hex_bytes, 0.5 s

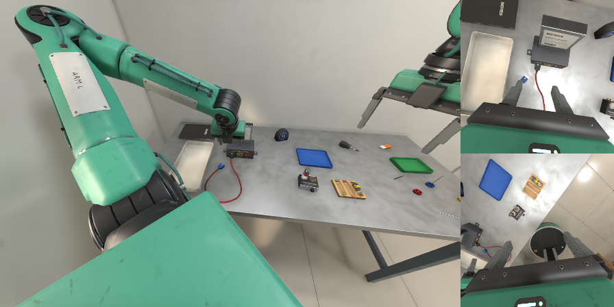R 369 201 288, 0 100 0, 62 0 -79, 110. L -1 373 478, 5 91 42, 99 0 -12, 61. Camera 538, 0 67 74, 100 0 0

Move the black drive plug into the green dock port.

done
